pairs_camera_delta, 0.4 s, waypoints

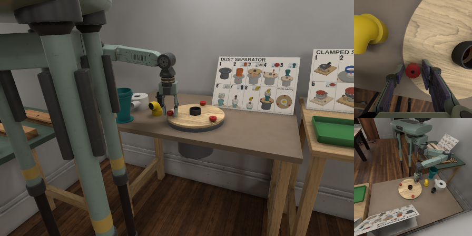R -33 -32 1047, 5 92 40, 98 2 -18, 43. Base. Camera 437, -5 -92 -40

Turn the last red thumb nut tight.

position x=+0 y=-1 z=-1 rotation rx=-1.2 ry=-24.6 rz=-10.6 grip=-17 | base forward=+0 left=+0 turn_left=+0.0
